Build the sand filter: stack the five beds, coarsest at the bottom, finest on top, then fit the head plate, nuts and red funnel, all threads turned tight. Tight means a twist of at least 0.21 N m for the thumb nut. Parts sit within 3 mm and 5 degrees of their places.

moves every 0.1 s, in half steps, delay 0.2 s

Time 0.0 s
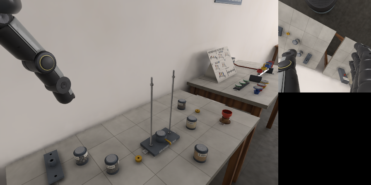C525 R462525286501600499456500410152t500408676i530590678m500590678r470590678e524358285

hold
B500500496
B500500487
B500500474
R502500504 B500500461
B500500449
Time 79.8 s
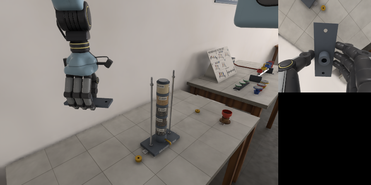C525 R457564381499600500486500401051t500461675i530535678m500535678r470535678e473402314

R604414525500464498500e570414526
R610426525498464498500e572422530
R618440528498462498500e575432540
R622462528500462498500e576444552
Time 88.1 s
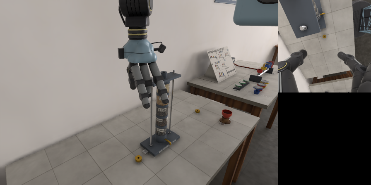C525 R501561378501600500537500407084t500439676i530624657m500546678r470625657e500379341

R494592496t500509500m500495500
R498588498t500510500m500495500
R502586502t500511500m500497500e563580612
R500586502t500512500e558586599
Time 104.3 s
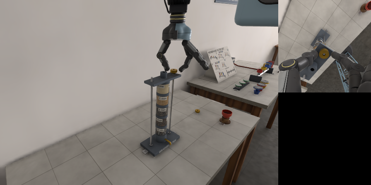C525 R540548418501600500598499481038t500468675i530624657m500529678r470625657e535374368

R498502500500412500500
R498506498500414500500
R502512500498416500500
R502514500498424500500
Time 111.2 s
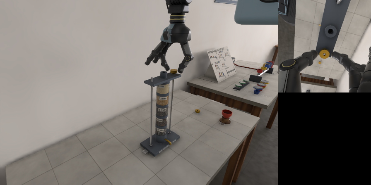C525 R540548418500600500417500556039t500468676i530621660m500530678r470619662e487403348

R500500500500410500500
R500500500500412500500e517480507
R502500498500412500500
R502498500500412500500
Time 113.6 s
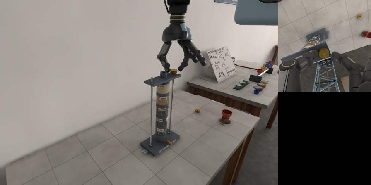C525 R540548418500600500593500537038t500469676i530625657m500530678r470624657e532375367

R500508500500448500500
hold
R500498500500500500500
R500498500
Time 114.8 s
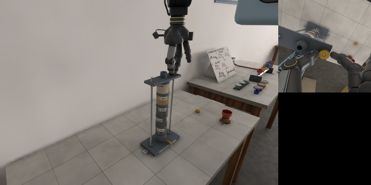C525 R540550418500600500552500585029t500472676i530625657m500525678r470624657e540374371

R500500498500600500500
R498500498500616500500t500501500m500499500e451510484
R498500498500618500500t500506499i500499501m500492497r500498502
R500500500500616500500t500511497i500495504m500484494r500493506
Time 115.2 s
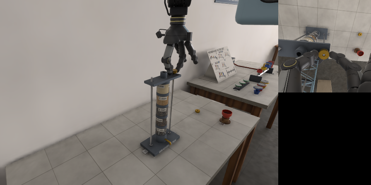C525 R540550418500600500581500559028t500471676i530625657m500522679r470624657e535375369

R500500500500614500500t500515495i500492507m500478491
R498500500500610500500i500492507r500492506
R498500498500608500500t500515495i500492506m500478491r500492506
R498498500500604498500i500492506r500492506
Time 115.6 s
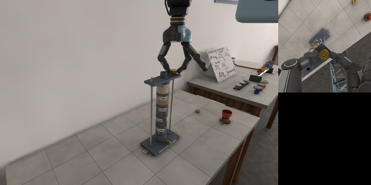C525 R540550418500600500598500480024t500473676i530621661m500521678r470620661e524378366

R498498500500602498500i500492505r500492505
R498500500500598500500i500492505r500492505
R500500500500596500500i500493505r500492505
R500498500500596500500i500492505r500492505
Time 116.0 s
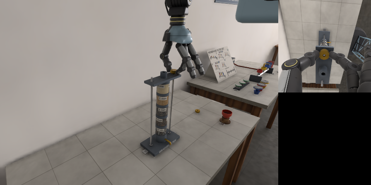C525 R540550418500600499558499419024t500474675i530611668m500521678r470611668e512383361

R498498500500594498500i500495503r500492505
R500498500500592498500i500500499r500493503
R500498500500592500500i500500499
R500498500500592500500i500498501
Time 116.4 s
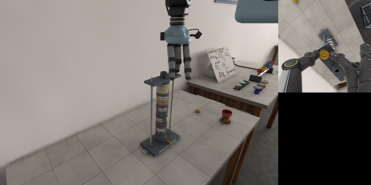C525 R540550418500600499494499400024t500474675i530602674m500521678r470601673e503389357

R500498500500592500500i500494503r500497501
R500498500500590500500
R500498500500590500500
R500498500500590498500i500497501
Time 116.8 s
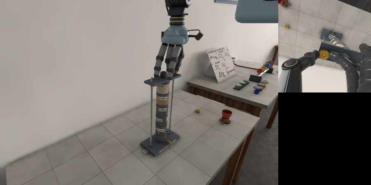C525 R539550418500600499434499425024t500474675i530601674m500521678r470596675e496394354

R500498500500590498500
R500498500500588500500
R500498500500588500500
R500498500500588500500
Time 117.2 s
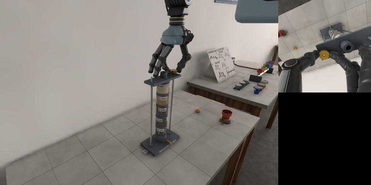C525 R539550418500600500402500479024t500474675i530596676m500521678r470594676e491399351

R500498500500588500500
R500498500500590500500
R500498500500590500500
R500498498500588500500
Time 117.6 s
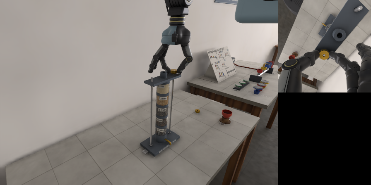C525 R539550418500600500408500540024t500474675i530595676m500521678r470594676e487404349

R500498498500588500500
R500498498500590500500
R500498498500590500500
R500498498500588500500
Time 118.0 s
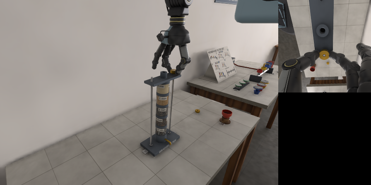C525 R540550418500600500443500582024t500474675i530595676m500521678r470594676e484407347

R500498498498586500500
R500498498498560500500
R500498498500528500500
hold
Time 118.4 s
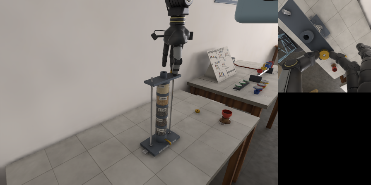C525 R540550418500600500510500599024t500474675i530595676m500521678r470594676e482411346

hold
Rt500511496i500499500m500481493
R498496498500496500500t500505499m500492498
Rt500499500i500501500m500500501
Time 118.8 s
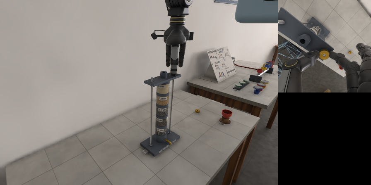C525 R540550418500600500523500597024t500474675i530595676m500521678r470594676e481411346

R500498498500490500500i500501500m500501500
R500496500498462500500t500499500
R500494500498432500500t500499500m500500499e508488503
R500492500500416500500t500497500m500501499
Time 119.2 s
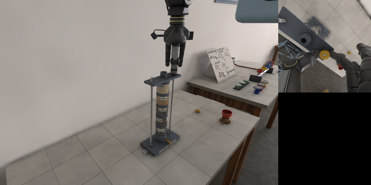C525 R540550418500600500517500598028t500473676i530596676m500524679r470594676e481411345

R500494498500412500500t500494500i500507497m500506499r500507497
R500492500500410500500t500494500i500517491m500507499r500516491
R500496500500410500500t500497500i500517490m500505500r500517491
R500498500500410500500i500514490m500502500r500516490
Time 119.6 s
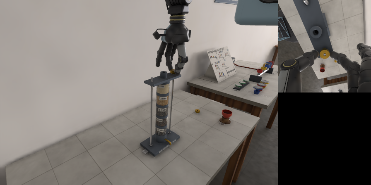C525 R540548418500600500460500592034t500470676i530599675m500527678r470597675e483407346

R502500498500412500500t500501500i500510492r500513491e513484507
R500498500500412500500i500512491r500512491
R500500500500412500500r500510492
R500500500500410500500i500506495
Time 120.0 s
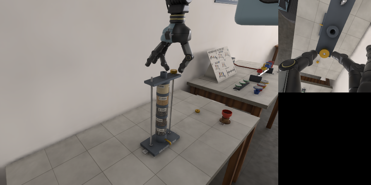C525 R540548418500600500413500550039t500468676i530616663m500530678r470616663e487403348

R502500500500412500500
R502500500500412500500
R500500500500412500500
R500498500500410500500
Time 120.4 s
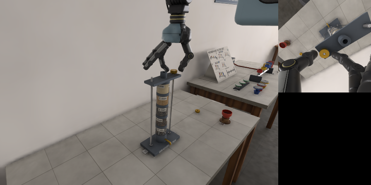C525 R540548418500600500401500489039t500468676i530624658m500530678r470624657e491398350

R500498500500410500500
R502498500500410500500
R502500500500410500500
R500500500500408500500
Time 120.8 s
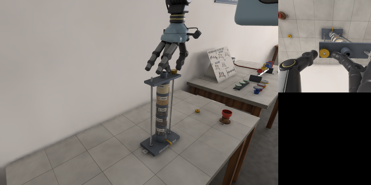C525 R539548418500600500427500432039t500468676i530624657m500530678r470624657e496393352

R500500500500408500500
R500500500500408500500
R502500500500408500500
R502500500500406500500
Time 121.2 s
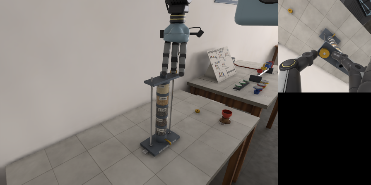C525 R540548418500600500483500401039t500468676i530624657m500530678r470624657e503388356

R502500500500404500500
R502498500500402500500
R500498500500402500500
R500498500500398500500
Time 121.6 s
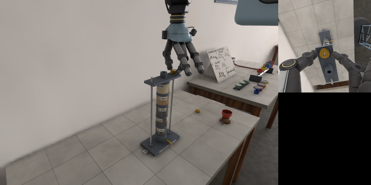C525 R540548418500600500549500413039t500468676i530624657m500530678r470624657e511383359

R500500500500394500500
R502500500500390500500
R502500500500388500500
R500500500498386500500
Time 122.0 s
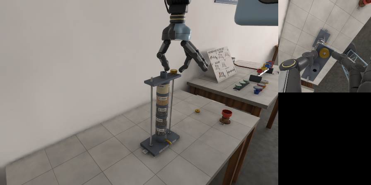C525 R540548418500600500595500469039t500468676i530624657m500530678r470624657e521378363

R500500500498384500500
R500504500498382502500
R500510500500380502500
R502510502500406502500
